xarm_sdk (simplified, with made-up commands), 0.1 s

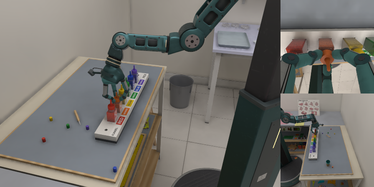R 279 431 111, 3 -11 -99, 33 -94 12, 21, tips 0 -19 151, 16 9 151, -16 9 151. Base. Camera -580 732 706, 76 -36 -54, -43 -90 -1
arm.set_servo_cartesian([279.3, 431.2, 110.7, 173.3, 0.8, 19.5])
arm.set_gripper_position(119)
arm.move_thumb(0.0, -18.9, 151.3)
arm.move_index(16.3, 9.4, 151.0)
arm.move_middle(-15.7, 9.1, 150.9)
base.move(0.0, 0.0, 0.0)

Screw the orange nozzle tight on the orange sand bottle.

arm.set_servo_cartesian([280.2, 431.2, 112.7, 173.4, 0.0, -4.2])
arm.set_gripper_position(33)
arm.move_thumb(0.0, 8.3, 135.0)
arm.move_index(-15.1, -9.5, 126.6)
arm.move_middle(14.8, -10.2, 126.7)
